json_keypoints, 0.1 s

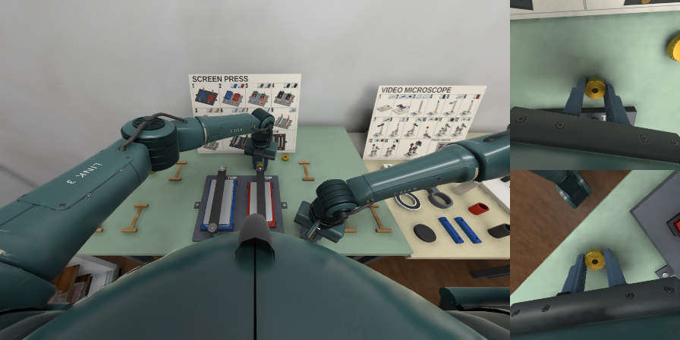R 282 -161 15, 0 0 -100, 50 87 0, 27. L 546 -20 15, 0 0 -100, -26 -97 0, 29. Base. Head 0 50. Camera 106 0 521, 64 0 -77, 0 -100 0
{"right": {"points": [282.4, -160.9, 135.0, 270.6, -181.4, 15.0, 294.4, -140.4, 15.0]}, "left": {"points": [546.5, -20.5, 135.3, 539.9, -44.1, 15.3, 552.8, 3.4, 15.3]}, "base": [0.0, 0.0, 0.000], "head": [0.000, 0.874]}

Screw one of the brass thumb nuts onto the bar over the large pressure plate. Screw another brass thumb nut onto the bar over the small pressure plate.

{"right": {"points": [282.4, -160.9, 140.0, 271.9, -179.2, 20.0, 293.1, -142.6, 20.0]}, "left": {"points": [546.5, -20.5, 140.3, 540.9, -41.3, 20.3, 551.9, 0.5, 20.3]}, "base": [0.1, 0.2, 0.000], "head": [-0.002, 0.872]}
